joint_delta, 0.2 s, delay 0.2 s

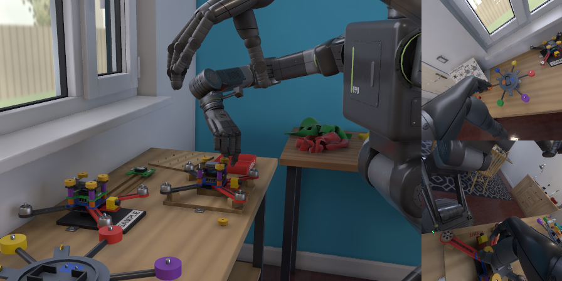R joints 69 55 -76 105 110 -75 -71, 365 -177 864, -1 -1 -100, -43 90 0, 19, tips 26 21 125, 15 68 125, 6 43 74, -10 40 66, -21 39 60. L joints 96 75 -59 108 81 -90 30, 448 385 1137, 0 0 -100, -100 0 0, 96, tips 15 12 123, 21 -106 124, 4 -106 125, -13 -107 122, -28 -104 102. Torso joints 278. Camera 508 978 1194, -8 -97 -23, -100 8 2

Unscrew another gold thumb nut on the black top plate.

R509513500482516491469495t487505499i500500500m500500500r500500499l499500499 L502500501500501498500500 T499
